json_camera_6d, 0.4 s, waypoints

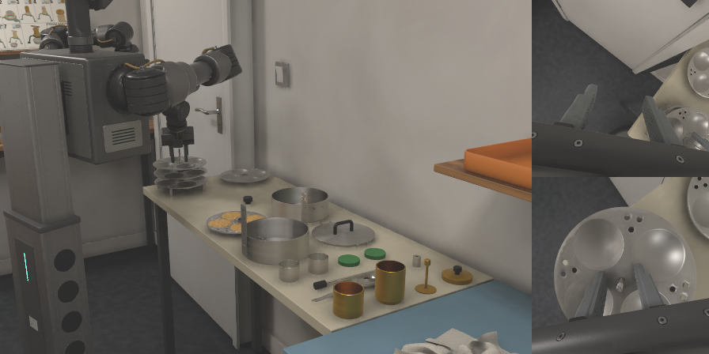R -306 -67 2192, -3 78 63, 99 -6 12, 36. L -444 -277 2343, 26 77 58, 81 15 -56, 60. Base. Camera 1455, -1 -96 -28
{"right": {"position": [-0.306, -0.067, 2.192], "rotation": [-0.129, -0.626, 0.769, 0.991, -0.061, 0.116], "gripper": 0.036}, "left": {"position": [-0.444, -0.277, 2.343], "rotation": [0.521, -0.617, 0.590, 0.813, 0.149, -0.562], "gripper": 0.060}, "base": [0.000, 0.000, 0.000]}

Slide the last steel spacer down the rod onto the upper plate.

{"right": {"position": [-0.303, -0.084, 2.175], "rotation": [-0.113, -0.632, 0.767, 0.993, -0.057, 0.099], "gripper": 0.044}, "left": {"position": [-0.444, -0.277, 2.343], "rotation": [0.521, -0.618, 0.588, 0.813, 0.149, -0.563], "gripper": 0.060}, "base": [0.000, 0.000, 0.000]}
